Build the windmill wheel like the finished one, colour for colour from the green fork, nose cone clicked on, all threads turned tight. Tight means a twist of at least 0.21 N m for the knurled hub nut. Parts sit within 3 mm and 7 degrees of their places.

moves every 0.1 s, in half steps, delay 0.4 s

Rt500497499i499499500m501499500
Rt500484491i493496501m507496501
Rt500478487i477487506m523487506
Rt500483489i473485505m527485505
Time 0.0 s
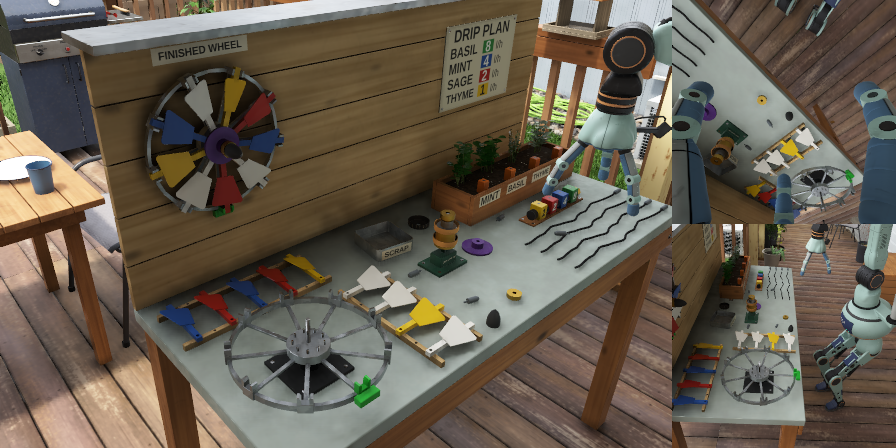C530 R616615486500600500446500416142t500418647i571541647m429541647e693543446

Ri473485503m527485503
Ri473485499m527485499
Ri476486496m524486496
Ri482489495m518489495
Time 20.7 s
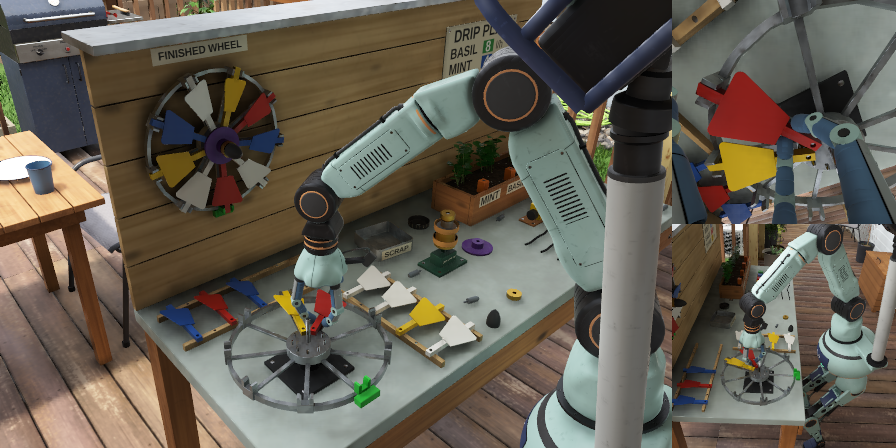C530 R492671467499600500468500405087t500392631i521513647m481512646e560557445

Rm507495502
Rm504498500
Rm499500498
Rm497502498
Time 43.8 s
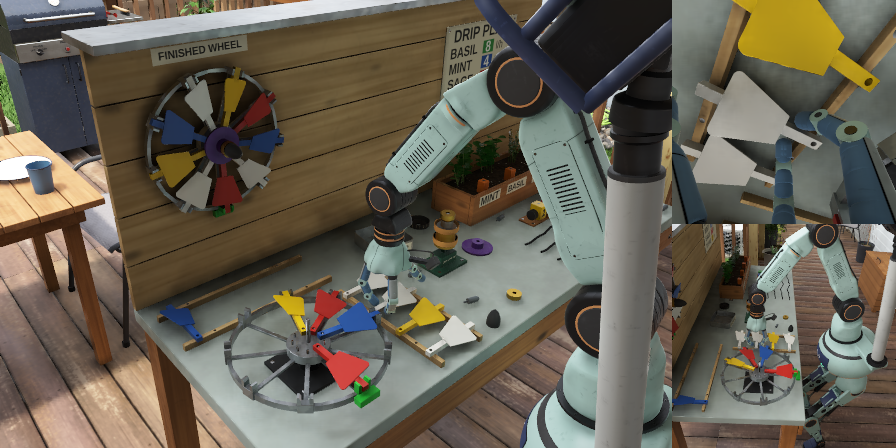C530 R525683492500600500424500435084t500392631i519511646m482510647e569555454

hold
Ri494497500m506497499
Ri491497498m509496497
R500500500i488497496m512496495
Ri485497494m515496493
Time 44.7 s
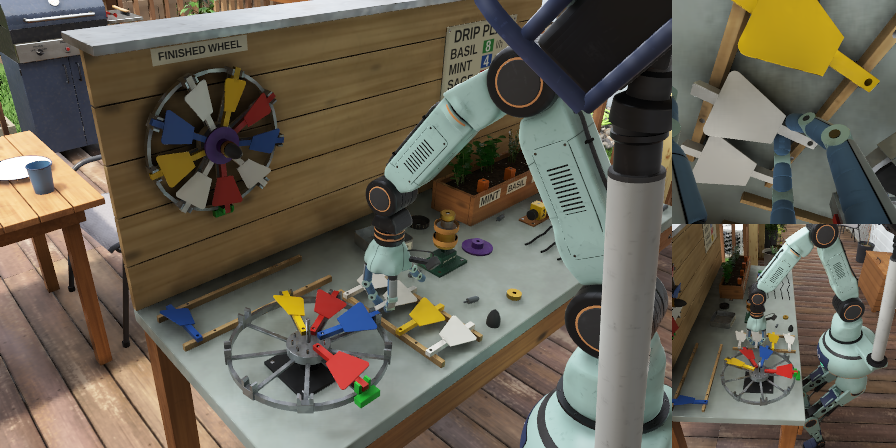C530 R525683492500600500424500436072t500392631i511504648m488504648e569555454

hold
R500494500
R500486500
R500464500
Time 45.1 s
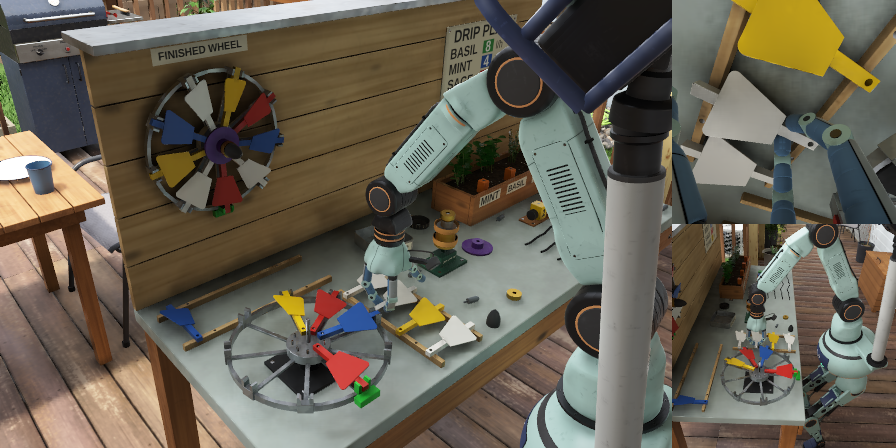C530 R525683492500600500424500435072t500392631i511506648m489506647e569555454

R497442497500502500500
R489420480500512500500
R480410462500522498500
R467416434500536498500
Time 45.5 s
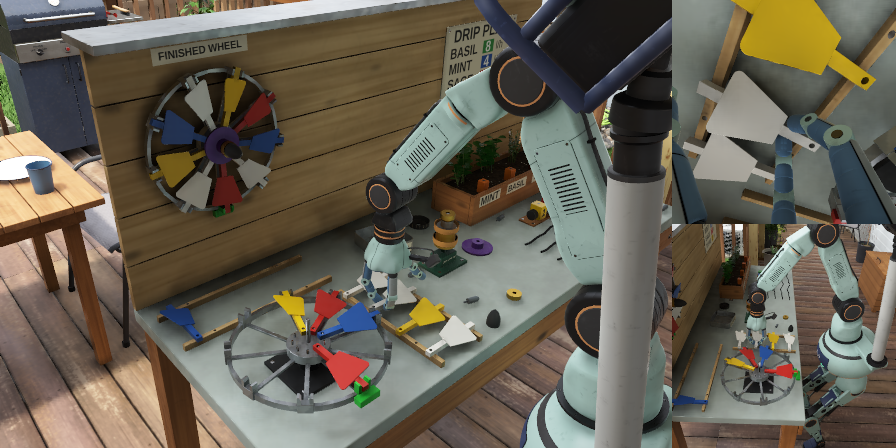C530 R525679492500600500424500436073t500392631i511506648m489506647e571554453

R453430411500550500500
R446456396500558500500
R445478392498562500500
R445498394498562500500
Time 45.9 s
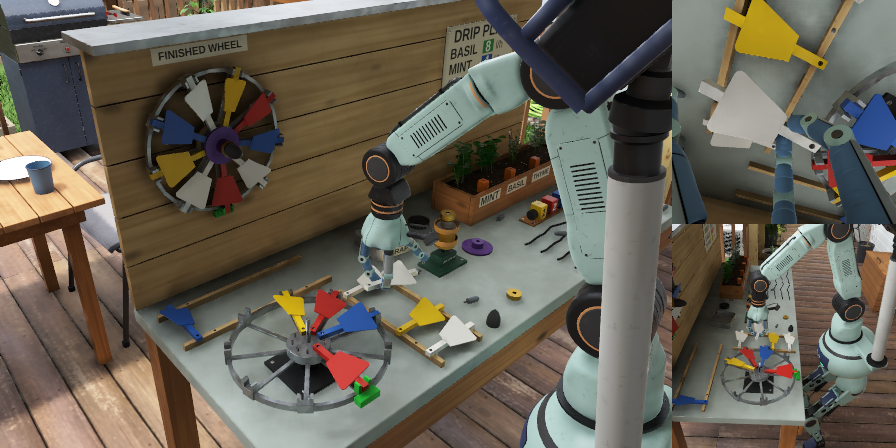C530 R521661484500600500414500449073t500392631i511506648m489506647e579548443

R448512399498558500500
R460530421498544500500
R473542447498530500500
R485538471498516500500
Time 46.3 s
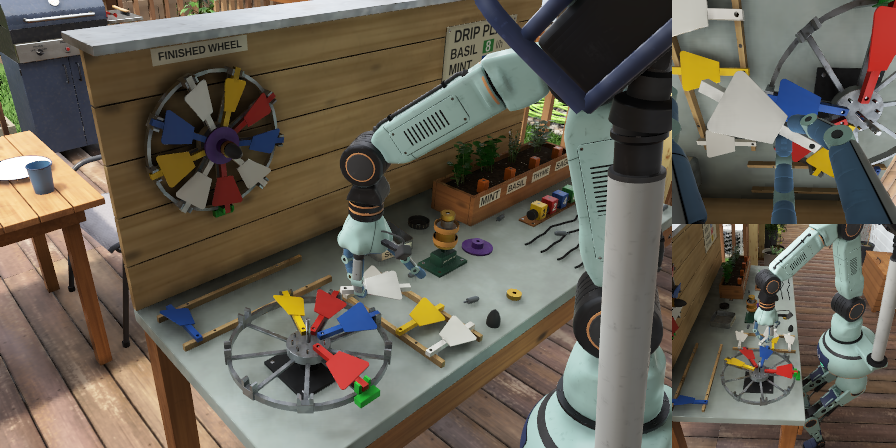C530 R509655461500600501400500492073t500392631i511506648m489506647e580547439

R493524489
R500512498
hold
hold
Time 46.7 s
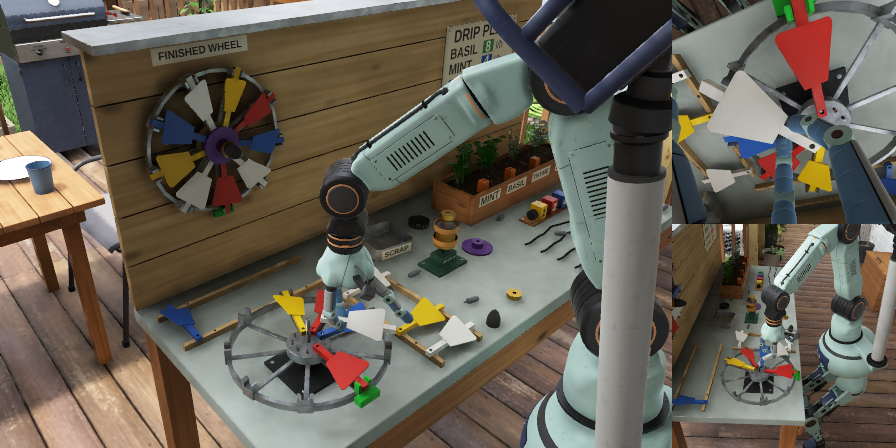C530 R502662449500600500401500516073t500392631i511506648m489506647e573550438

hold
R500502500498500500500
R502504500
R502510500499500502500
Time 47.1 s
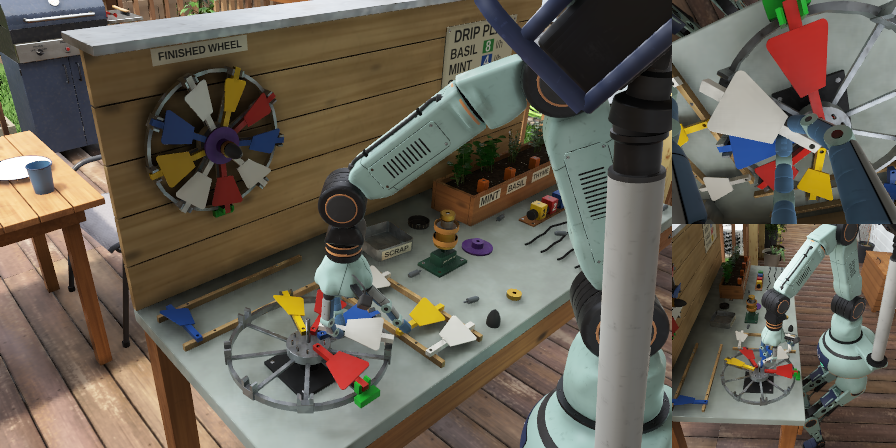C530 R502663449500600500401500516073t500392631i511506648m489506647e572550438

R502516500499498502500
R500522500
R500524500
R500524500
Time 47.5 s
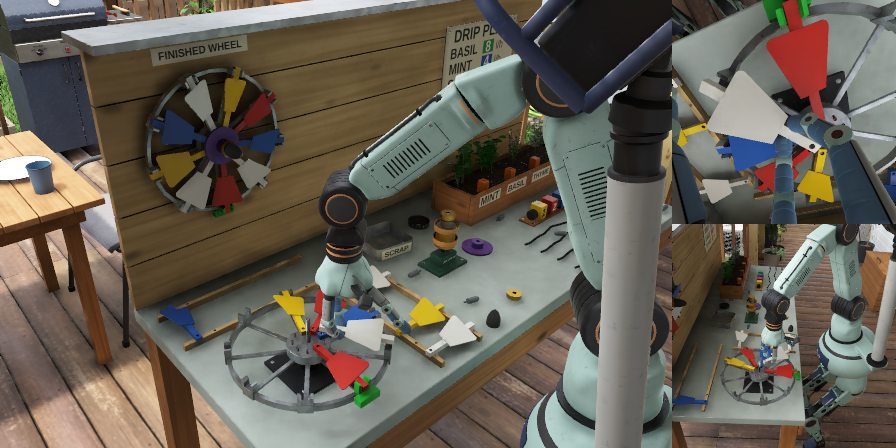C530 R502664448499600499401499516073t500392631i511506648m489506647e572550438

R500520500
R500512500
R500506500
hold
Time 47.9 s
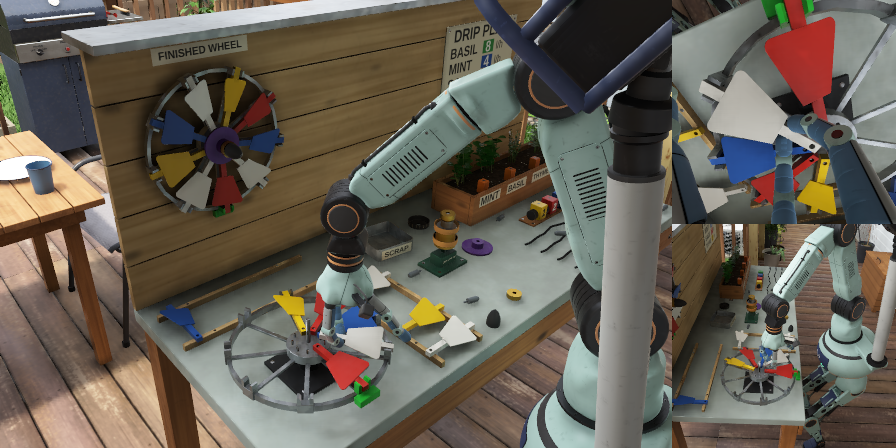C530 R502669448499600498401499516073t500392631i511506648m489506647e569551439

hold
R500500500
hold
Ri506503500m492504500
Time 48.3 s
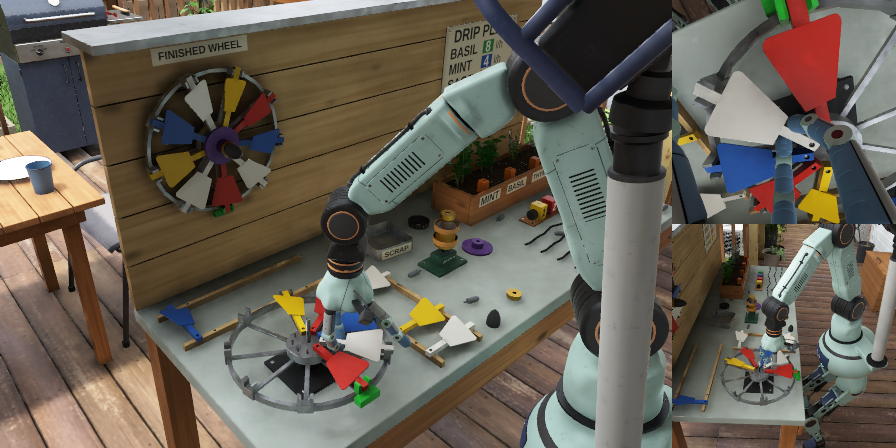C530 R502671448499600499401499516073t500392631i511506648m489506647e568552439

Ri510506500m488507499
Ri513507500m489506498
Ri508505500m492505500
Ri501500500m498501501
Ri496498501m501499504
Ri493496502m507496503
Ri494497501m510495502
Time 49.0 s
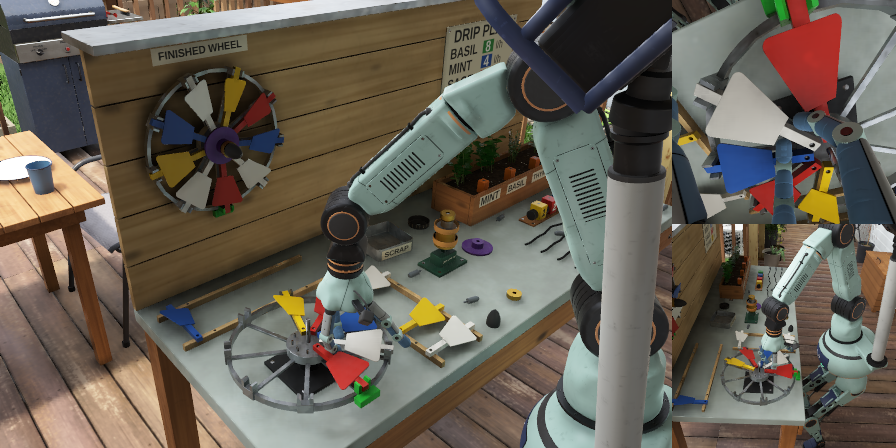C530 R502671448499600499401499516087t500392631i520512647m479512645e568552439

Ri498499500m507497500
Ri502501499m500500499
Ri503501499m495503498
Ri502501499m490506498
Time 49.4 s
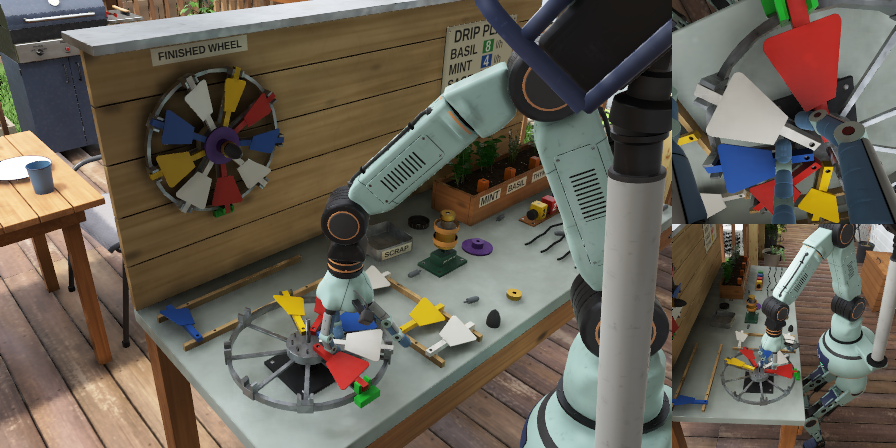C530 R502671448499600499401499516082t500392631i516509649m482510649e568552439

Ri502501499m496502498
Rm499501499
R500492500m501499501
R500480500m501499501
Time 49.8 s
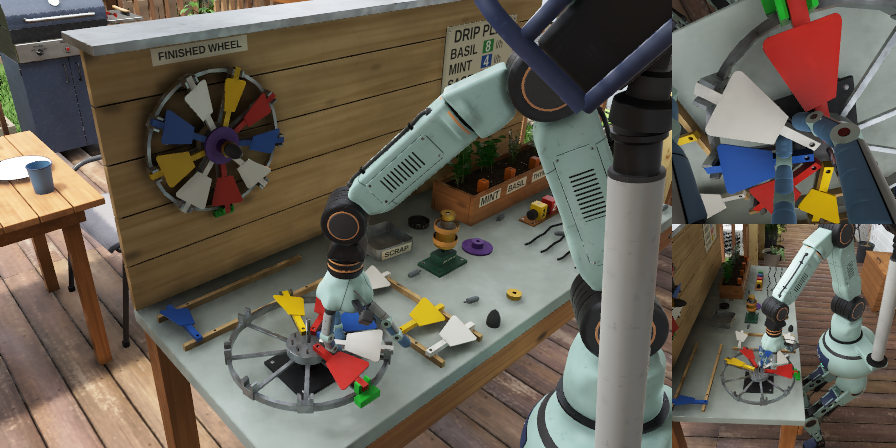C530 R502671448499600499401499516081t500392631i517509648m484509647e568552439

R502456501
R506436507500496500500
R524434521500484500500
R546444536500468500500
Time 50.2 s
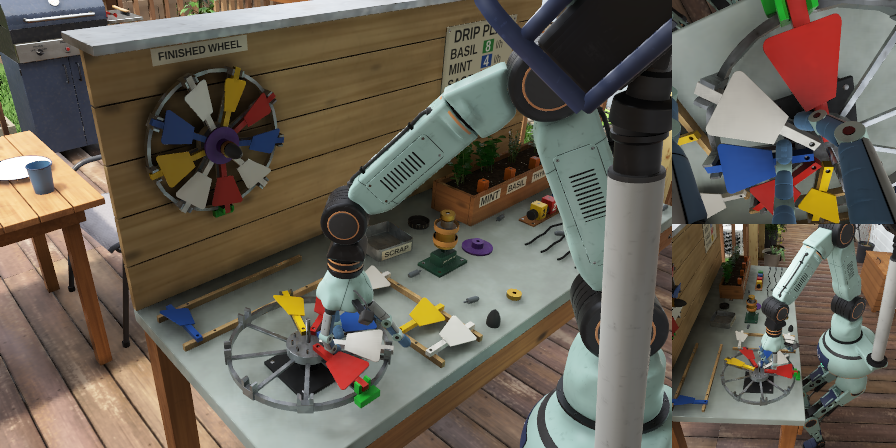C530 R502670448499600499401499516084t500392631i518510647m481511647e569551439

R572476558502450500500
R591514576502436500500
R601550584501428498500
R599574583501430498500
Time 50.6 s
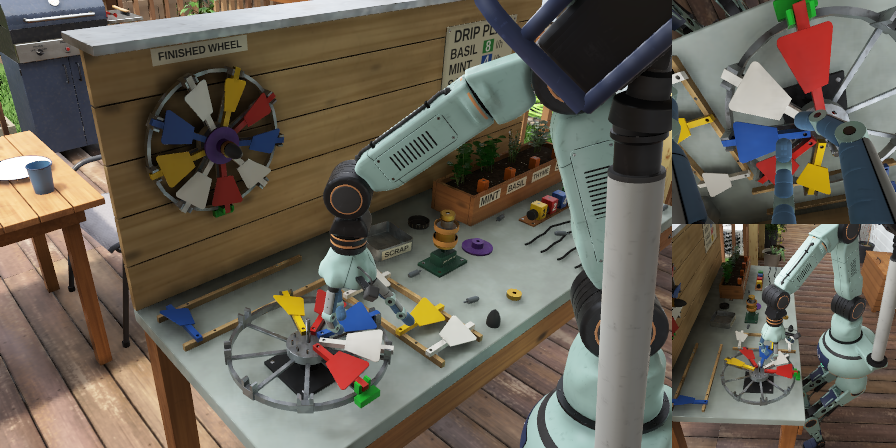C530 R506657451498600499400499507084t500392631i518510647m482510647e580547437

R583580570502442500500
R567574554504454499500
R541552531503472497500
R515526513501488498500
